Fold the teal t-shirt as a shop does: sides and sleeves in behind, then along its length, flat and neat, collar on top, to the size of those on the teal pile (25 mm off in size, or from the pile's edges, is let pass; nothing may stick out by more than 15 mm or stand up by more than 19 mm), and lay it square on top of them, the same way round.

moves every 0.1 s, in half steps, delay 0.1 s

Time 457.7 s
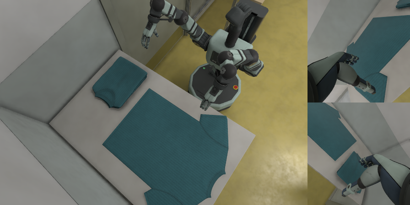C568 R473710427500600501435501424080t513490603i518589604m503590605r489590602e520718475 L548729339500600500565501576081t513510603i518411604m503411605r489410602e607717393

hold
hold
hold
hold
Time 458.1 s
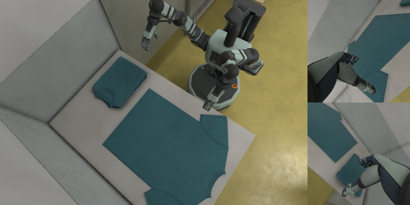C568 R474710424500600501437501423080t513490603i518589604m503590605r489590602e518718473 L550729338499600500563501578081t513510603i518411604m503411605r489410602e607717394

hold
R503498500 L503498500
R506492500 L504494501e499496499
R506484500e499486499 L504486501e499488499
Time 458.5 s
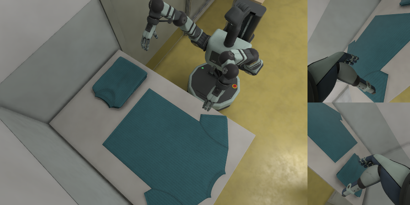C568 R473710424500600501437501423080t513490603i518589604m503590605r489590602e518718474 L550729338500600500563501578081t513510603i518411604m503411605r489410602e607717394

R504478501e499478499 L504478501e500480497
R501470501e497472497 L503472500e497472497
R501464501e497466497 L503464500e497466497
R503458500e499462496 L503458500e496462499
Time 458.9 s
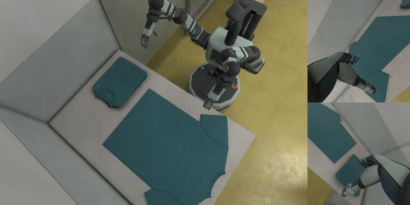C568 R473704425500600501437501423080t513490603i518589604m503590605r489590602e518713474 L550724338500600500563501578081t513510603i518411604m503411605r489410602e607713394

R503450500e498460493 L503450500e493462502
R506446500e498460490 L503446500e492462503
R506450500e498460493 L504452501e493462502
R503458500e499460496 L503458503e496462499
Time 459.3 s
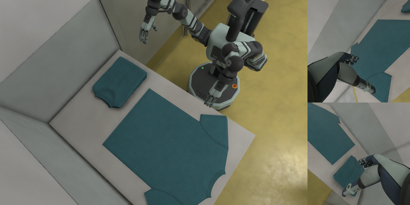C568 R474693424500600501437501423080t513490603i518589604m503590605r489590602e518704473 L550713338500600499563501578081t513510603i518411604m503411605r489410602e606704395

R501460501e499460499 L503460500e499462499
R501458501e499462499 L503460500e499462499
R504456501e499462496 L504458501e497462497
R506460500e497462497 L504460501e497462497
